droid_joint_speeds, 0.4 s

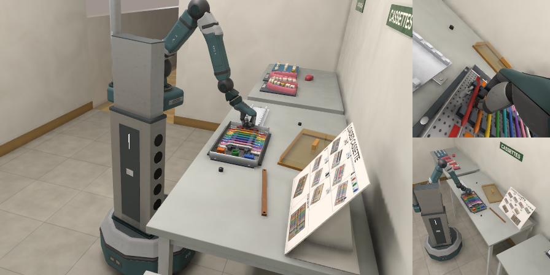R joints 77 26 133 -21 0, 181 -453 26, 1 -6 -100, 23 -97 7, 0, tips 15 38 125, 18 49 125, 6 43 69. Torso joints 616. Base. Camera -1241 -1104 656, 78 48 -41, 55 -83 7

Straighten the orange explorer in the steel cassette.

[0.00, -0.04, 0.00, 0.04, 0.00, 1.00, 0.002, 0.021, -0.008, 0.003, -0.019, -0.008, 0.000, 0.000, -0.003, 0.000, 0.000, 0.000, 0.000]
